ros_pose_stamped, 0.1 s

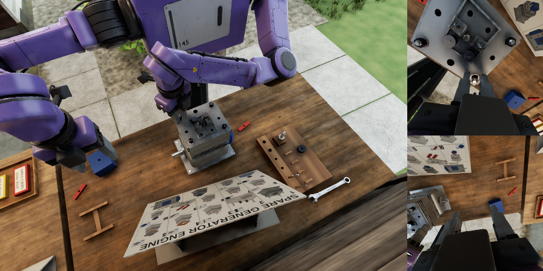R 390 -383 1125, 0 0 -100, -1 -100 0, 60. L 295 -159 1018, 1 0 -100, 47 -88 0, 22. Base. Camera 643 -215 1539, -43 16 -89, 42 91 -4
right_pose: {position: {x: 0.3900, y: -0.3831, z: 1.1253}, orientation: {x: 1.000, y: -0.005, z: 0.000, w: 0.001}}
right_gripper: {position: 0.0604}
left_pose: {position: {x: 0.2948, y: -0.1595, z: 1.0185}, orientation: {x: 0.970, y: 0.242, z: 0.002, w: 0.001}}
left_gripper: {position: 0.0221}
base: {forward: 0.0000, left: 0.0000, turn_left: 0.000}

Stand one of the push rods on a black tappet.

right_pose: {position: {x: 0.3899, y: -0.3830, z: 1.1254}, orientation: {x: 1.000, y: -0.005, z: 0.000, w: 0.001}}
left_pose: {position: {x: 0.2940, y: -0.1596, z: 1.0253}, orientation: {x: 0.970, y: 0.242, z: 0.002, w: 0.001}}
